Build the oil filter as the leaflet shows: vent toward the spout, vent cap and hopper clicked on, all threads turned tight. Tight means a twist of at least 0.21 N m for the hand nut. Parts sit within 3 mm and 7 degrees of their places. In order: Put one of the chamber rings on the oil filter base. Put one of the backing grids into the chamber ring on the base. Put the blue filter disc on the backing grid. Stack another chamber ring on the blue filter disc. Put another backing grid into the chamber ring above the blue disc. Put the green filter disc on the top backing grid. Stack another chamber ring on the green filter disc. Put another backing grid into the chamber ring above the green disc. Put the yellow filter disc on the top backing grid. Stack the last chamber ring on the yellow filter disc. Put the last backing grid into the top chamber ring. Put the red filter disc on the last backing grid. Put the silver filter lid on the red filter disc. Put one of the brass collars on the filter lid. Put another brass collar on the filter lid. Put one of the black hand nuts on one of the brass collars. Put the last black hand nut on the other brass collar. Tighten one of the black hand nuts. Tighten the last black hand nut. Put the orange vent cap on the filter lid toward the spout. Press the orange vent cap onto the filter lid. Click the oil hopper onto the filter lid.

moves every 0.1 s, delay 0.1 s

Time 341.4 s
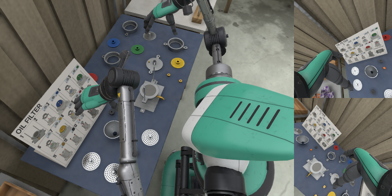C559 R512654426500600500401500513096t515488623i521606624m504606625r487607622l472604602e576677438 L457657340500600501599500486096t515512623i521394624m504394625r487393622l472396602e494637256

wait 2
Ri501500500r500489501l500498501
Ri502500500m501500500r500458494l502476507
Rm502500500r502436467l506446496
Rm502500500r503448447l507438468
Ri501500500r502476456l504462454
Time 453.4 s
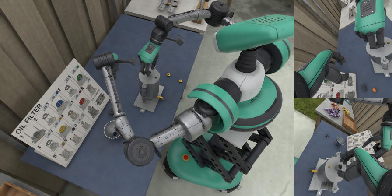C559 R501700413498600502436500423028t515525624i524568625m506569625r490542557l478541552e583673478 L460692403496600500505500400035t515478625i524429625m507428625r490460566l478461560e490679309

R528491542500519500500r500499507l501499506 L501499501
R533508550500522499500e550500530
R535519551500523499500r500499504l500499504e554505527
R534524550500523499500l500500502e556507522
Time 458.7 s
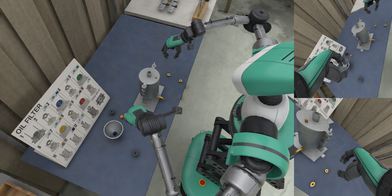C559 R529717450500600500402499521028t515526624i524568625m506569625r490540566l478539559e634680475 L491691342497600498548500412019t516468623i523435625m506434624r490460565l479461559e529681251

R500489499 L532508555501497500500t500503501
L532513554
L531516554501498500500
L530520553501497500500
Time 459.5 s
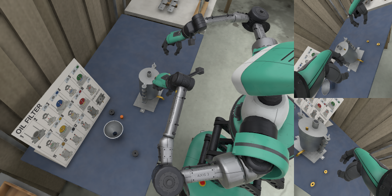C559 R529711449500600500402500520028t515525624i524568625m506569625r490540566l478539559e633679475 L518704389499600499555500416028t515475624i523432625m506432625r490460566l479461560e512682289

L527532548501498499500e502510551
L527533548501497499500e506512551
L527534547501497500500e510512550
R500499500 L526535546501498500500e514513548
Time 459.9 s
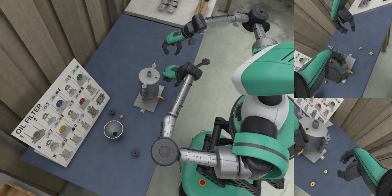C559 R529711449500600500402500520028t515525624i524568625m506569625r490540566l478539559e633679475 L530718410500600499558499418028t515475624i523432625m506432625r490460566l479461560e512685312

L525538545501498500500e518515545
L523540543501497500500e521516542
L520541537
L516540528501499500500
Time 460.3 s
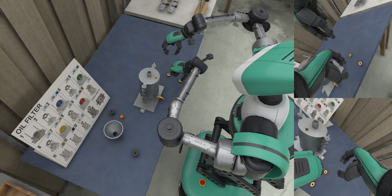C559 R529711449500600500402500520028t515525624i524568625m506569625r490540566l478539559e633679475 L541733430500600499561499421028t515475624i523432625m506432625r490460566l479461560e520691332

L509533517501499500500
L503524507
L500513501
hold
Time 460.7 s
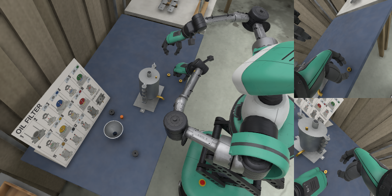C559 R529711449500600500402500520028t515525624i524568625m506569625r490540566l478539559e633679475 L546747438500600500562500421028t515475624i523432625m506432625r490460566l479461560e526698340

hold
L499500500
L499502500
L499509501
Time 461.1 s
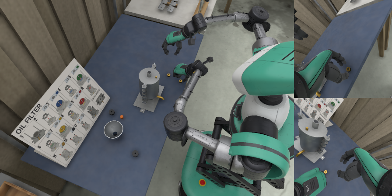C559 R529711449500600500402500520028t515525624i524568625m506569625r490540566l478539559e633679475 L546749438500600500562500421028t515475624i523432625m506432625r490460566l479461560e526698339

L499516501
L500516501
L500512500
L500506500
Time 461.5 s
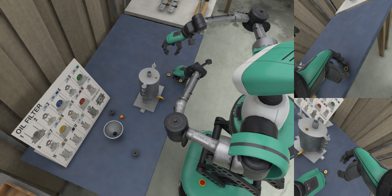C559 R529711449500600500402500520028t515525624i524568625m506569625r490540566l478539559e633679475 L546754438500600500562500421028t515475624i523432625m506432625r490460566l479461560e527701340

L500502500
hold
hold
L500501500t500494500i500505500m500505500
hold
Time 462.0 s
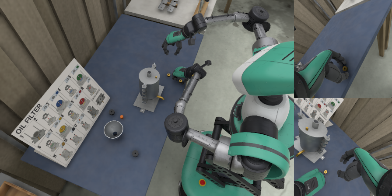C559 R529711449500600500402500520028t515525624i524568625m506569625r490540566l478539559e633679475 L546755439500600500562500421028t515475624i523432625m506432625r490460566l479461560e527702340

Li500505500m500505500
L500502500t500494500i500505500m500505500
Lt500494500i500505500m500505500
Lt501493500i500505500m500505500
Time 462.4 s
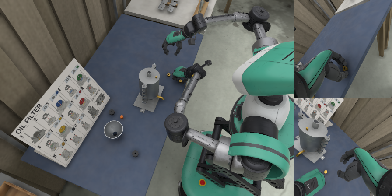C559 R529711449500600500402500520028t515525624i524568625m506569625r490540566l478539559e633679475 L546755439500600500562500421017t514471625i523439626m506439625r490460566l479461560e527702340

Lt501492499i500504500m500504500
L498500500t501491498i500503499m500503499l500500499
L498489498t502488496i499504498m500504498r500500497l500500498
L497474495500499500500t501486496i499506498m499505497l501500497
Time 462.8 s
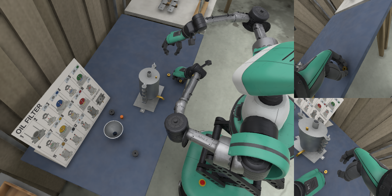C559 R529711449500600500402500520028t515525624i524568625m506569625r490540566l478539559e633679475 L546755438500600500562500421010t515468625i524442626m506442626r490460566l479461559e527702340

L492461483500498500500t501488496i499506498m499506497r500500497
L486456470500497500500r500500497l501499497
L481455463500496500500r500500497
R500502499 L480456460500495500500t500489497r500500497l500500498
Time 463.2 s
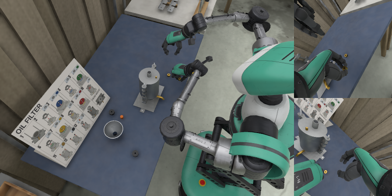C559 R529711449500600500402500520028t515525624i524568625m506569625r490540566l478539559e633679475 L542739430500600500565500424008t515466624i524443625m506442625r490460562l479461556e522697334

R500513500 L479457459499496500500r500500497l500500498e482481466
R500527500 L479457458499497500500
R500544500 L478458458499497500500r500499497l500499498
R500554499501500500500 L475459458
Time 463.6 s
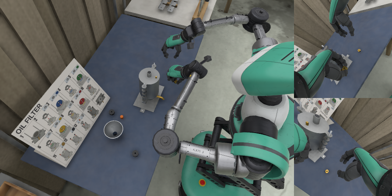C559 R529719449500600500402500520028t515525624i524568625m506569625r490540566l478539559e633680475 L533720412500600501569501427009t515466625i524443625m506442625r490460559l479460553e514690319

R500558499 L471462459499500500500
R500554499e498507500 L466465463499502500500t500489497r499499499l500499499e496486459
R500541499 L456470475499504500500
R500526500 L447476488499505499500
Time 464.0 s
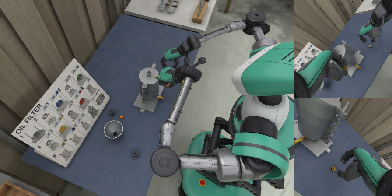C559 R529743449500600500402500520028t515525624i524568625m506569625r490540566l478539559e633684474 L519705396499600501568501427009t515466625i524443625m506442625r490459557l478459552e511684301

R500514500 L445484501499505499500r500499499l500499499
R500505500 L449490509500505500500
L462497511
L477503508500502501500
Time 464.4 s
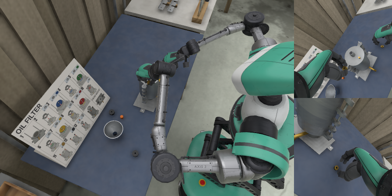C559 R529748449500600500402500520028t515525624i524568625m506569625r490540566l478539559e633686474 L497699396501600500563499422009t515466625i524443625m506442625r490458556l478458551e511682298

L490504504
hold
Lt499490497r500499500
hold
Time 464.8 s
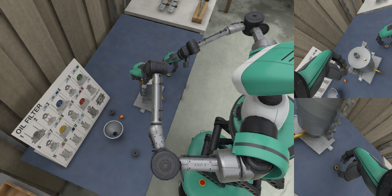C559 R529748449500600500402500520028t515525624i524568625m506569625r490540566l478539559e633686474 L493700398500600499562499421009t515466625i524443625m506442625r490458556l478458551e511683299

L501500500
L501503500501500501500
L502506500
L502507500501500501500t499493498i499504499m501505498
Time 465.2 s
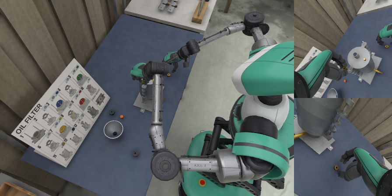C559 R529748449500600500402500520028t515525624i524568625m506569625r490540566l478539559e633686474 L493701398499600500562501421009t514466625i524443625m506442625r490457556l478458551e511683299

L501506500e500500497
L500505500m500504498
L500504500
L501505500
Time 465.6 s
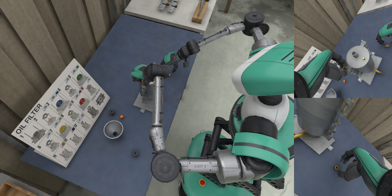C559 R529748449500600500402500520028t515525624i524568625m506569625r490540566l478539559e633686474 L493703398498600501562502421009t513467625i524444625m506442625r490457556l478458551e511684298

L501504500
L500502500
Lt501492498
hold
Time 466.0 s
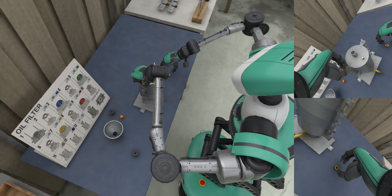C559 R529748449500600500402500520028t515525624i524568625m506569625r490540566l478539559e633686474 L493705398499600501562502421009t513467625i524444625m506442625r490457556l478458551e511685297

hold
hold
hold
hold
L501499499
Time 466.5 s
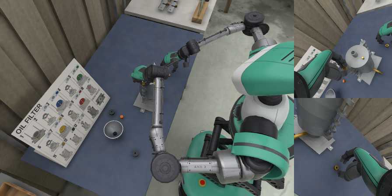C559 R529748449500600500402500520028t515525624i524568625m506569625r490540566l478539559e633686474 L493705398499600501562502421009t513467625i524443625m506442625r490457556l478458551e511685297

hold
L500499500
hold
R500500500 L500500500
R500505497 L500504500498500500500
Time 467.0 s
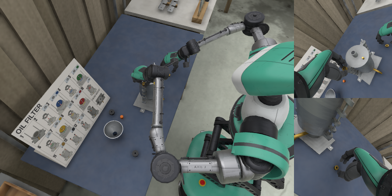C559 R529748449500600500402500520028t515525624i524568625m506569625r490540566l478539559e633686474 L493705398499600501562502421009t513467625i524443625m506442625r490457556l478458551e511685297

R500511495 L500508501497500500500
R500514496 L500508501
R500514499 L500506500
R501511500 L501503500
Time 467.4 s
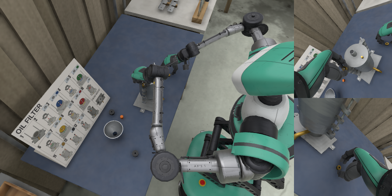C559 R529752447500600500402500520028t515525624i524568625m506569625r490540566l478539559e631687474 L493707398499600498562499421009t513467625i524444625m506442625r490457556l478458551e511685298

R501508500 L501501500
hold
hold
Lt502492498i499504498
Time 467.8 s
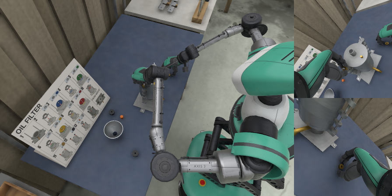C559 R529755447500600500402500520028t515525624i524568625m506569625r490540566l478539559e631688474 L493708398498600498562500421009t514467625i524443625m506442625r490457556l478458551e511686298

hold
Rt500503500i500498500m500497500 Lt501494499i499503499m500503499
R500501500t500505500i500496500m500495500 L500499500t500498500i500501500m500501500
Ri500496500m500495500 L500498500t499500500i500499500m500499500
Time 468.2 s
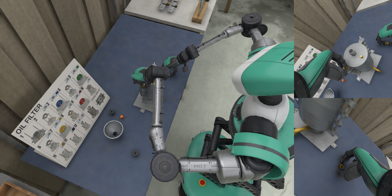C559 R529755447500600500402500520028t515525624i524568625m506568625r490540566l478539559e631688474 L493708398499600498562500421009t514467625i524443625m506442625r490457556l478458551e511686298

Rt500505500i500496500m500495500 Lt499501500i500499500m500499500
Rt500505500i500496500m500495500 Lt499502500i500498500m500498500
Rt500505500i500496500m500495500 Lt500502499i500497500m500497500
Rt500506500i500495500m500495500 L500497500t500505499i500493500m500494500r500501501l500501501
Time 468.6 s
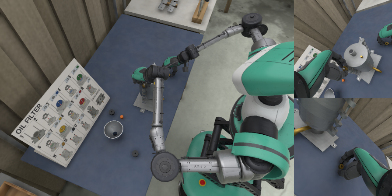C559 R529755447500600500402500520018t515529625i524563625m506562625r490540566l478539559e631688474 L493708398499600498562500421013t514469625i524442625m506440625r490457556l478458551e511686298

Rt500507499i500495500 L500488500t501509499i500488500m500489500r500500503
R500500500t500504499i499500500m500499499 L498479500t501512500i500486500m500487500r500501504l500501504
R499488500t501508497i499500499m500497498r500500499l501500499 L488474497r500503504l501503505
R498472499t501511496i499498498m500495497r500500497l501500497 L477476494500502500500t501505500r500502506l501502506
